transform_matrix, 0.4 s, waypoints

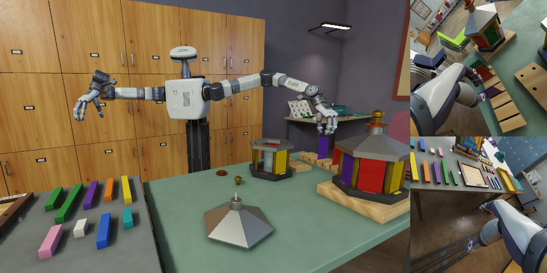R 601 -270 282, 0 0 -100, 100 0 0, 96, tips 15 -12 123, 21 106 124, 4 106 125, -13 107 122, -28 104 102. L 222 824 171, 1 -1 -100, -82 -57 0, 23, tips 15 -28 124, 24 -66 126, 7 -66 125, -10 -40 66, -22 -39 59. Base. Camera 1306 611 368, -91 -35 -21, -35 93 -4
right matrix: 0.001 1.000 0.000 0.601 1.000 -0.001 0.000 -0.270 0.000 0.000 -1.000 0.282; gripper: 0.096; thumb: 0.015 -0.012 0.123; index: 0.021 0.106 0.124; middle: 0.004 0.106 0.125; ring: -0.013 0.107 0.122; little: -0.028 0.104 0.102
left matrix: 0.567 -0.824 0.008 0.222 -0.824 -0.567 -0.006 0.824 0.010 -0.003 -1.000 0.171; gripper: 0.023; thumb: 0.015 -0.028 0.124; index: 0.024 -0.066 0.126; middle: 0.007 -0.066 0.125; ring: -0.010 -0.040 0.066; little: -0.022 -0.039 0.059
base: 0.000 0.000 0.000

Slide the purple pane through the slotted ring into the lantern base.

right matrix: 0.001 1.000 0.000 0.601 1.000 -0.001 0.000 -0.270 0.000 0.000 -1.000 0.283
left matrix: 0.569 -0.822 0.006 0.221 -0.822 -0.569 0.003 0.825 0.001 -0.007 -1.000 0.163; thumb: 0.014 -0.027 0.124; index: 0.024 -0.067 0.126; middle: 0.007 -0.066 0.126; little: -0.021 -0.039 0.059
